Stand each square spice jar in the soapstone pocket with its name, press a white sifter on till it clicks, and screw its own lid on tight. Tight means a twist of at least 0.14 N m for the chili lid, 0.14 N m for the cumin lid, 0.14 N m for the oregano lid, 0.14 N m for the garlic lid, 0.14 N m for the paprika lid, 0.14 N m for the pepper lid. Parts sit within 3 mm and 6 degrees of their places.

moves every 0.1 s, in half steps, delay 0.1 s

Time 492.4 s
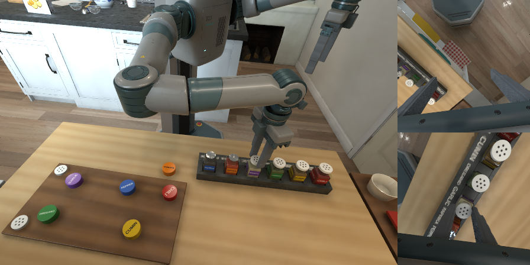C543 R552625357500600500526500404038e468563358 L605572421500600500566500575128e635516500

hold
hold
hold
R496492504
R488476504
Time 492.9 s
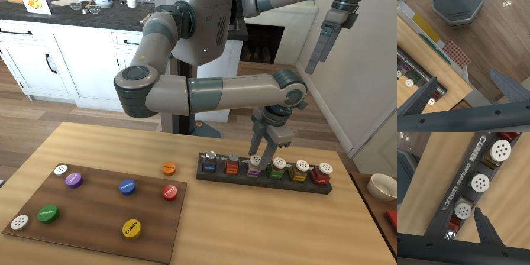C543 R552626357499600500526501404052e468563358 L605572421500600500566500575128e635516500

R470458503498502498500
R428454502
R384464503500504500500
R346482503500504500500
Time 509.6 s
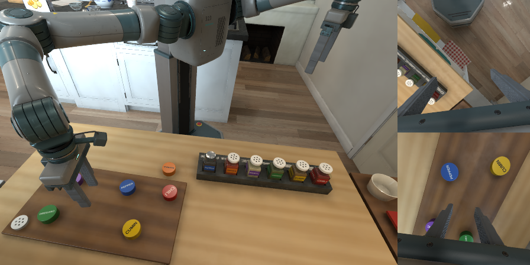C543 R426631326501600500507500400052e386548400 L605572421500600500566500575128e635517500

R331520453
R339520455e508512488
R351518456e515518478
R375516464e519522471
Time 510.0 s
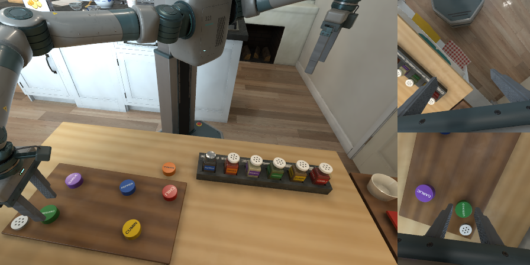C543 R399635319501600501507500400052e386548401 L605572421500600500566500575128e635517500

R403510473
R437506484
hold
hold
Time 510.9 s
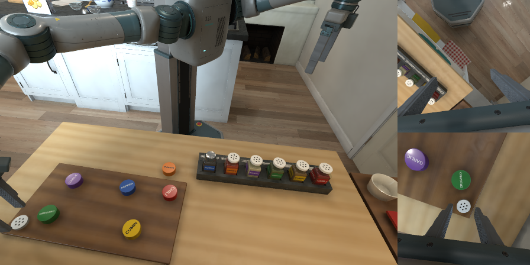C543 R383637314500600500507500400052e388551397 L605572421500600500566500575128e635517500

R500516502
R500534502
R500544502
R500542502
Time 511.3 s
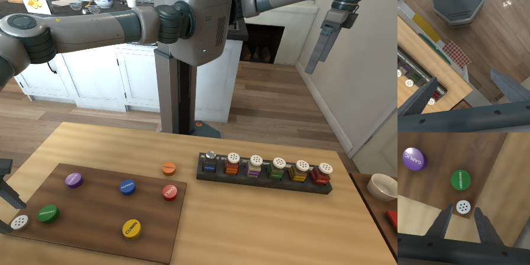C543 R383640314500600500507500400052e389551397 L605572421500600500566500575128e635517500

hold
R500512504
hold
hold
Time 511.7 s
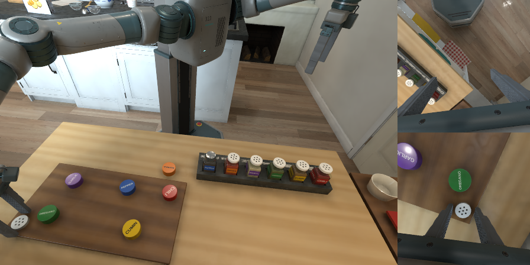C543 R383645314500600500507500400052e390552396 L605572421500600500566500575128e635517500

hold
R500498502500500500460
R500498502500500500460
R500496502500500500460
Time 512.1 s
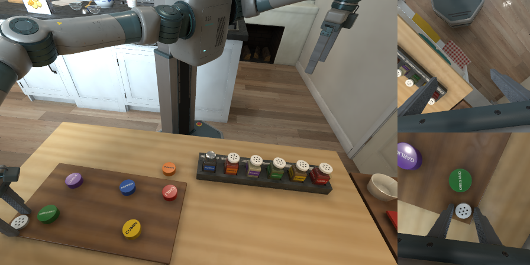C543 R383645314500600500507500400038e390552396 L605572421500600500566500575128e635517500

R500496502500500500490
R500492502500500500490
R504472504500498500490
R512446508
R547422521500498500500
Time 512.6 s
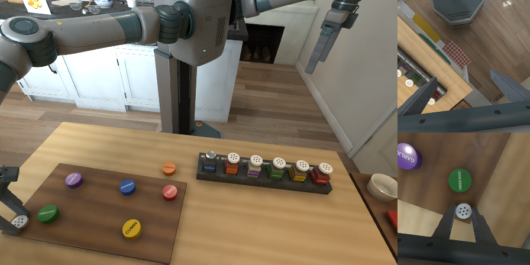C543 R383644314500600500507500400038e390552396 L605572421500600500566500575128e635517500

R583412536500496500500e471480539
R624424550
R650444560500494500500
R664462565
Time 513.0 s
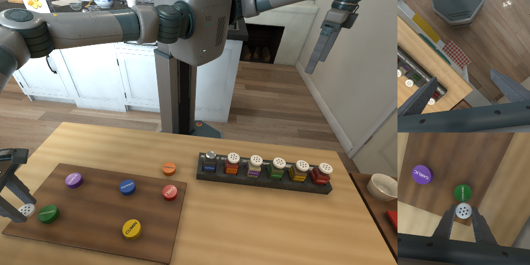C543 R394633318499600500509500400038e385548402 L605572421500600500566500575128e635517500

R672472567502494498500
R674476569502494498500e508500490
R676478569502494498500e515510478
R676478571502494498500e525518463
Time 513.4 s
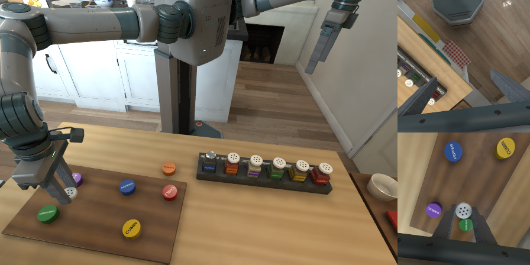C543 R421627327499600499512499401038e384546404 L605572421500600500566500575128e635517500

R676476569502494498500
R678478569502494498500
R678478569502494498500
R676478571502494498500
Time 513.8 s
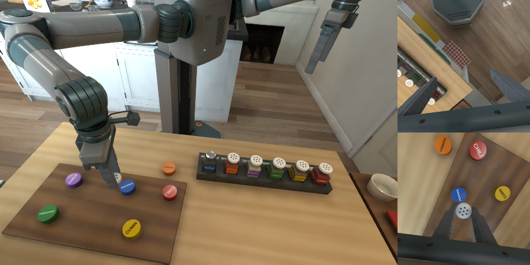C543 R449624338499600499515500401038e388548397 L605572421500600500566500575128e635516500

R676478571502494498500
R674478569500494498500
R672478569500494498500
R664478565500494500500
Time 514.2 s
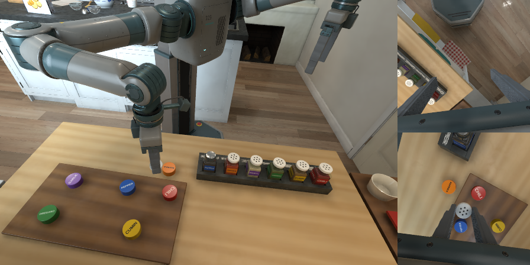C543 R477621348500600500518500402038e400552385 L605572421500600500566500575128e635516500

R652478559500494500500
R624482548500494500500
R591486537
R553492524500496498500
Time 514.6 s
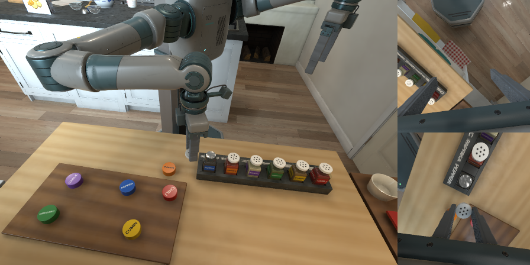C543 R502618357499600500521500402038e419558372 L606572421500600500566500575128e635516500

hold
hold
hold
hold
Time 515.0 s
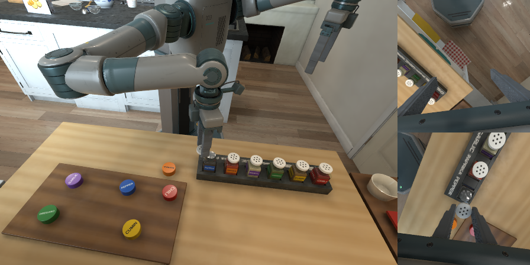C543 R508617360500600500523500403038e424560369 L605572421500600500566500575128e635516500

hold
R512500506
R522502507
R532508509
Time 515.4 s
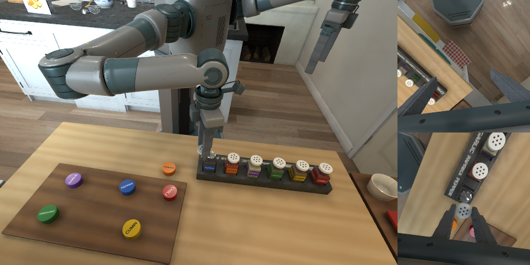C543 R509617360500600500523500403038e425560368 L605572421500600500566500575128e635516500

R536512511
R532518511
R522520507
R512522506
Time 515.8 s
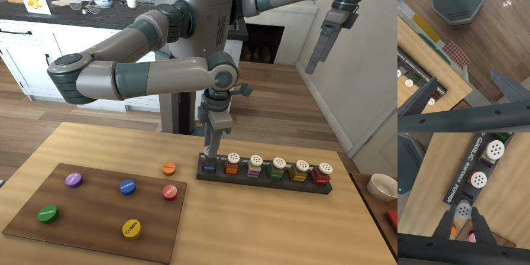C543 R515620361500600500523500403038e430562366 L606572421500600500566500575128e635516500

R504522504
R502522504
R502522502
R500522502
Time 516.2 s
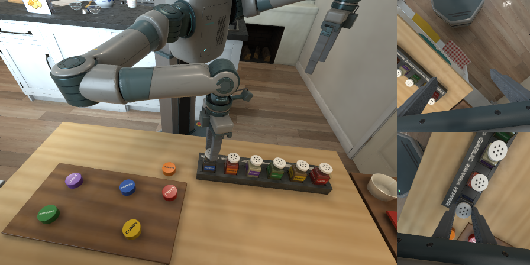C543 R516624361500600500523500403038e431563366 L605572421500600500566500575128e635516500

R500520502
R500516502
hold
R500508504
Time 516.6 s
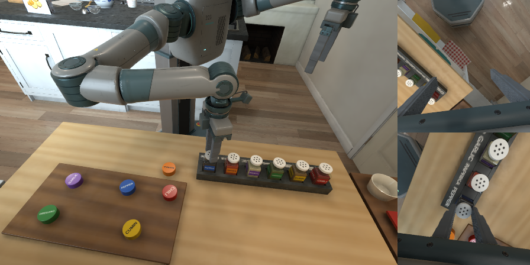C543 R516625361500600499523499403038e431564366 L605572421500600500566500575128e635516500

R500500504
R500498504
hold
hold
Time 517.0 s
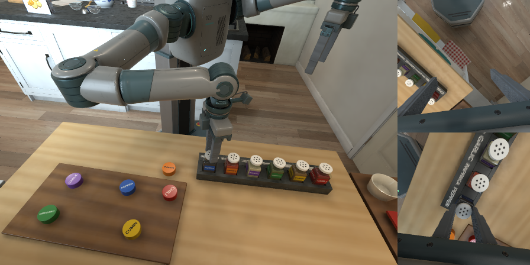C543 R516626361500600499523499403038e431564366 L605572421500600500566500575128e635516499

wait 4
R500498502
R500498502500500500500
hold
hold
R500498502500500500523
hold
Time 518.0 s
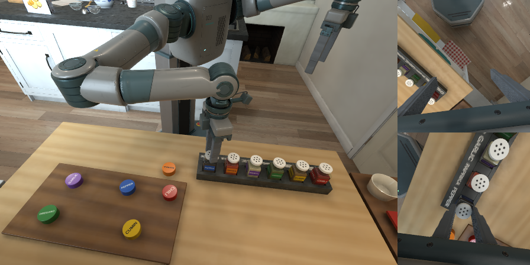C543 R516626361500600499523499403038e431564366 L605572421500600500566500575128e635516500

hold
hold
hold
R498482502
R494458500
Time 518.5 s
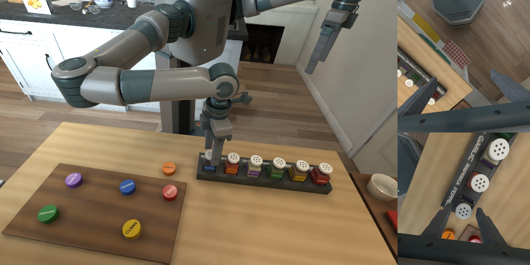C543 R516626361500600500523500403061e431564366 L605572421500600500566500575128e635516500

R469454481
R435470454
R402508431
R383546417
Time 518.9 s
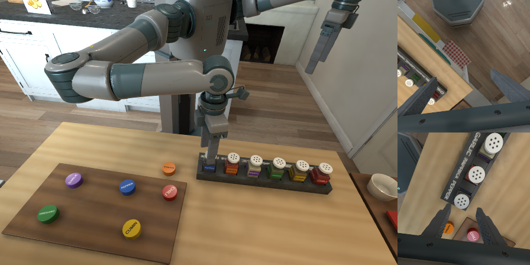C543 R510620357500600500523500403061e427562367 L606572421500600500566500575128e635516500

R379570416500500500500
R386578419
R402568431
R424554446
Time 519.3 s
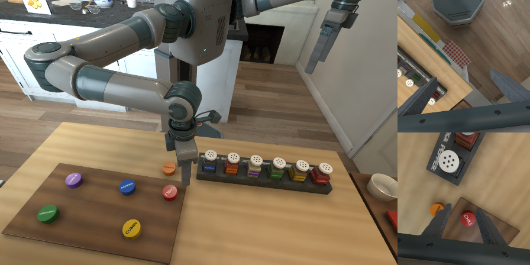C543 R491631344500600501523501403061e414559375 L605572421500600500566500575128e635516500

R451534465
R471516483
hold
R496500500
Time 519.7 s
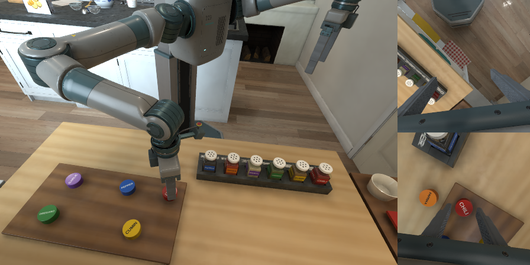C543 R483637338500600500523500403061e409557378 L605572421500600500566500575128e635516500

hold
hold
R500500502
R502516502
R502534504
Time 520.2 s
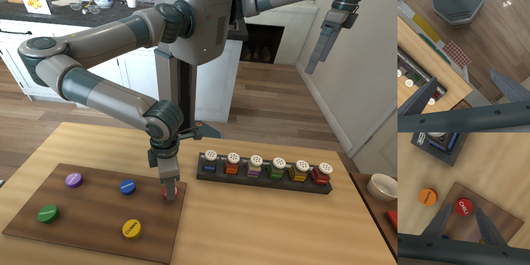C543 R483637337500600500523500403061e409557378 L605572421500600500566500575128e635516500

R502542504
R502538502500500500500
R500524502
R500512502
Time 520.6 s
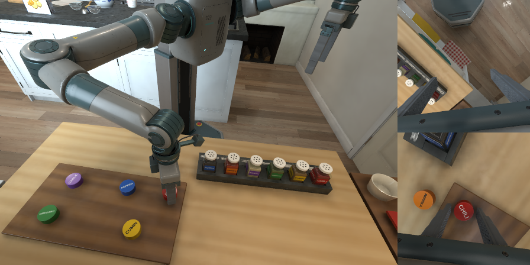C543 R483644338500600500523500403061e410559377 L605572421500600500566500575128e635516500

hold
hold
hold
R500498502500500500460
R500498502500500500460
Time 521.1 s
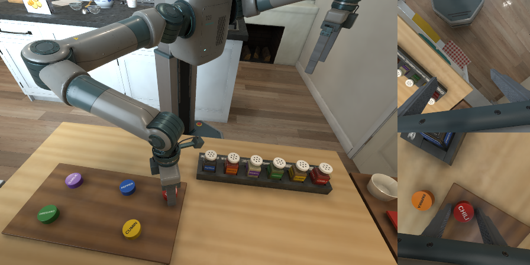C543 R483645338500600500523500403061e410559377 L605572421500600500566500575128e635516500

R500496502500500500460
R500496502500500500490
R500492502500500500490
R504472504500498500490
R512446504500494500500
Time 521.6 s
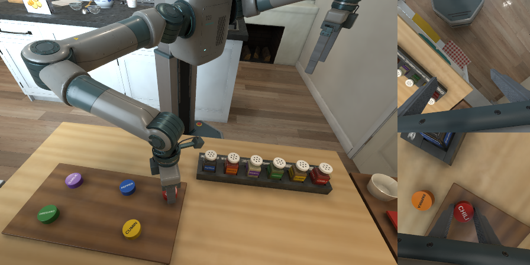C543 R483645337500600500523500403046e410559377 L605572421500600500566500575128e635516500

R544420507500476500500
R582404508500458500500
R624410512500436500500e596522443
R652426513500422500500
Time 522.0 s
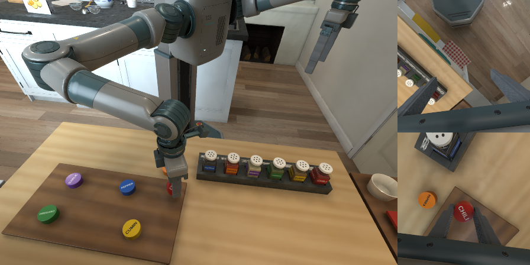C543 R489635338500600500533500406046e413559375 L605572421500600500566500575128e635516500

R671444515500414500500
R679458515498412500500
R681466517498410500500
R683470519498410500500
